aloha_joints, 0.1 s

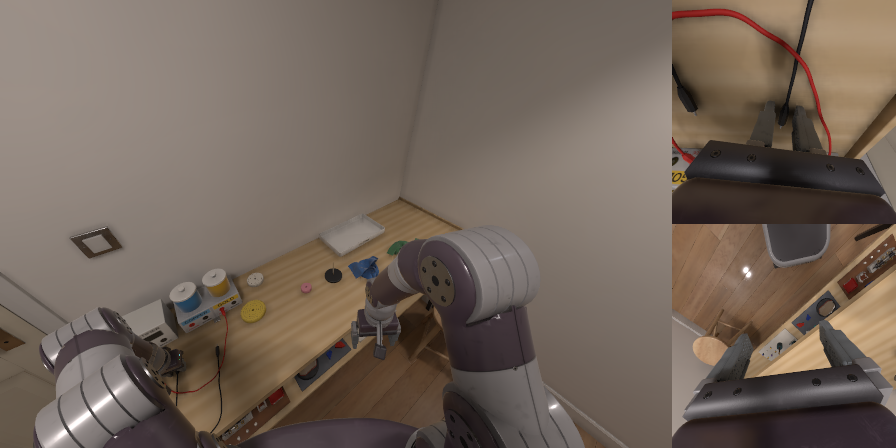R joints -13 6 22 126 0 26 13, 325 -129 220, 0 0 -100, 0 100 0, 94. L joints 49 43 47 71 48 9 -74, 371 508 16, 24 10 -97, -38 93 0, 27. Torso joints 768. Base. Camera 28 -4 859, 80 -5 -60, -7 -100 0
[0.858, 0.743, 0.818, 1.233, 0.832, 0.161, -1.284, 0.29, -0.220, 0.102, 0.392, 2.198, -0.002, 0.450, 0.221, 1.00, 0.768, 0.000, 0.000, 0.000]

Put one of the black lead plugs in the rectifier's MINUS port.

[0.858, 0.744, 0.816, 1.234, 0.830, 0.161, -1.283, 0.00, -0.220, 0.103, 0.392, 2.198, -0.002, 0.451, 0.222, 1.00, 0.768, 0.000, 0.000, 0.000]
